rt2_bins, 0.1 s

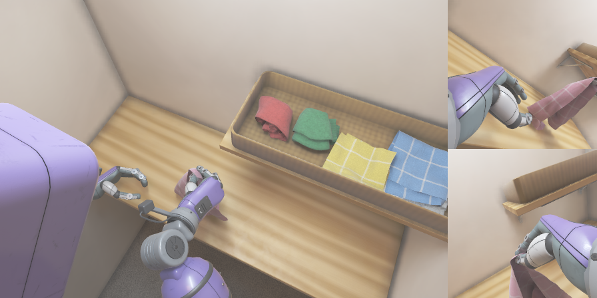R 446 22 1034, 62 55 -57, 73 -67 14, 0, tips 14 39 125, 21 50 125, 3 48 126, -13 47 121. L 385 201 885, 14 -97 -21, -99 -14 0, 28, tips 15 -25 124, 21 -68 125, 4 -68 125, -13 -69 122. Base. Camera 183 -213 1748, 42 26 -87, 44 -90 -5

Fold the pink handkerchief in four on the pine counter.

0 126 130 130 132 125 120 255 128 128 128 128 128 128 128 128 128 128 128 128 128 128 128 128 128 128 180 128 128 128 128 128 128 128 128 128 128 128 128 128 128 128
